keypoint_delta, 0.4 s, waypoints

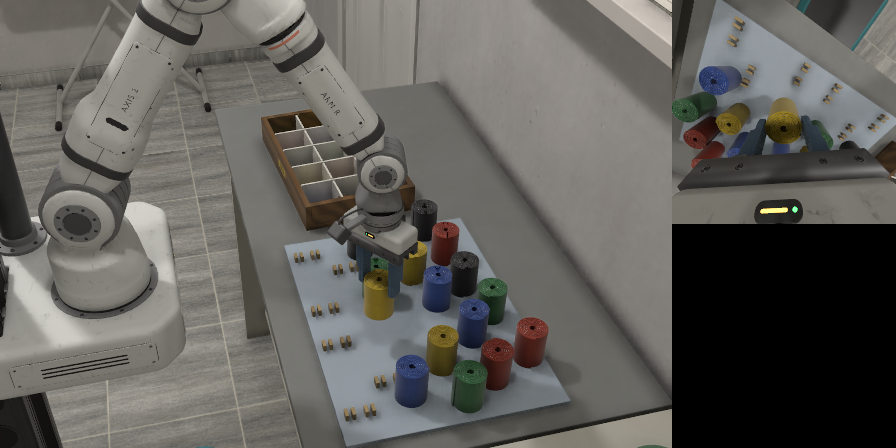R 59 883 1020, 1 100 0, -75 0 66, 49. Base. Camera 1804, -1 60 80, 100 1 0

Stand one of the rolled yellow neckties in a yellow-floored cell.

R462487641495501503502500497
